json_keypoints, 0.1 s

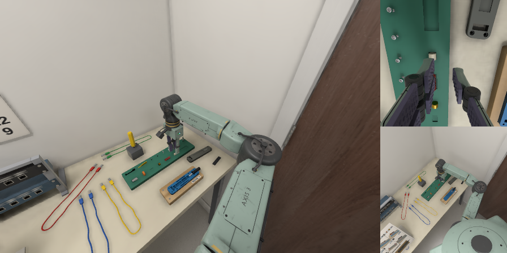R 755 -108 76, -1 0 -100, -90 -44 1, 24. Base. Camera 240 -26 566, 79 -25 -57, -30 -95 0
{"arm": {"points": [756.2, -108.7, 195.8, 774.8, -98.7, 75.6, 735.4, -117.9, 75.9]}, "base": [0.0, 0.0, 0.000]}

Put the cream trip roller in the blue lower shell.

{"arm": {"points": [773.0, -104.6, 174.8, 792.7, -94.8, 54.8, 753.4, -114.2, 54.8]}}
